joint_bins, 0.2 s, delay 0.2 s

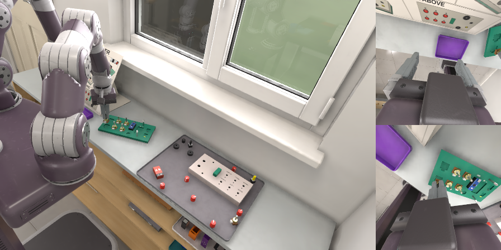R joints -42 41 25 82 -1 32 -16, 389 100 812, 0 -1 -100, 85 -53 1, 5. L joints 20 23 21 119 -1 18 -20, 354 300 860, 0 0 -100, 0 -100 0, 94. Torso joints 671. Base. Camera -137 -637 1507, 67 40 -63, 60 -79 13

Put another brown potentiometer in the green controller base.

128 129 128 127 128 127 128 0 128 128 128 128 128 128 128 255 128 128 128 128
